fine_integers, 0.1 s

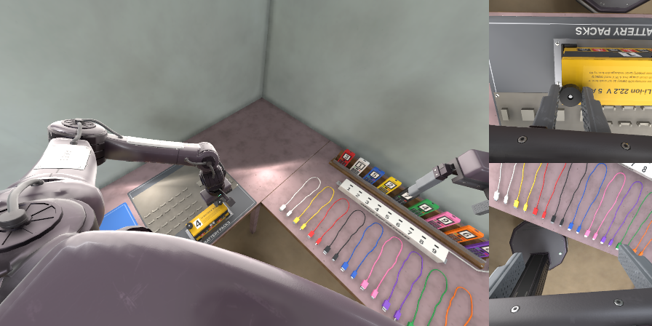R 417 -325 1256, 0 0 -100, 0 -100 0, 110. L 370 227 904, 0 0 -100, -84 54 0, 25. Base. Head 20 54. Camera 123 24 1608, 54 20 -81, 34 -94 0
41749,-32507,125569,-31407,4,22,11000,36999,22735,90425,-15130,27524,-14,2479,0,0,0,3510,9496

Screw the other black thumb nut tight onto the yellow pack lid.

41768,-32491,125578,-31413,5,7,11000,37042,22784,90403,-8025,30378,-6,1887,11,4,-2,3506,9494
